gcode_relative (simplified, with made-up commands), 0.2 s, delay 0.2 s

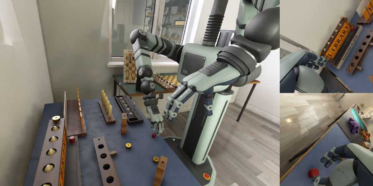R 372 112 43, 1 0 -100, -1 100 0, 30, tips 13 18 104, 20 61 105, 5 61 105, -9 34 56. L 474 357 309, 1 0 -100, -97 26 -1, 81, tips 13 10 103, 18 -89 104, 3 -89 105, -11 -90 102. Base. Camera 698 545 463, -42 -81 -41, -90 42 10

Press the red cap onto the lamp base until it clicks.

T1 G91 G1 X0.5 Y-0.4 Z-9.7 A0.0 B0.0 C0.0 S30.3
T2 G91 G1 X-0.2 Y-0.3 Z0.2
